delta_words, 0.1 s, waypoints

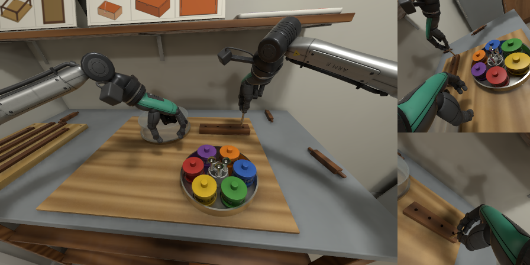R 151 201 424, 0 100 2, 10 -2 99, 3, tips 15 37 124, 24 55 125, 6 55 125, -10 40 59, -21 39 53. L -94 233 316, 1 100 1, -91 1 -41, 45, tips 14 -17 124, 23 -76 125, 6 -76 125, -10 -40 66, -21 -39 59. Base. Camera 329, -2 58 82, 100 4 0

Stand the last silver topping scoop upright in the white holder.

R left 39 up 15 near 63 tipnear 1 close 3t501510497i499495498m499495498r500500499l500501499 L right 0 tipaway 0 close 1t500500500i500500500m500500500r500500500l500500500 B500500500
